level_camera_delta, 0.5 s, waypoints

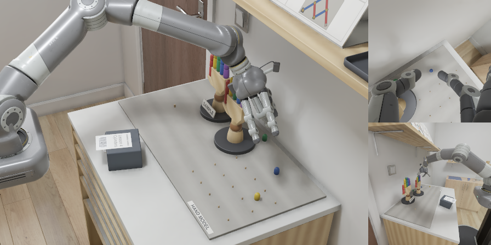R 262 919 1292, 54 82 -18, -23 -7 -97, 36, tips 0 -31 175, 30 124 157, 0 29 178, -30 124 158. Base. Camera 1127, 0 59 81, 100 0 0

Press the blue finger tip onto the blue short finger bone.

R518602465501431500501t500499500i500500500m500500500r500500500 B500500500
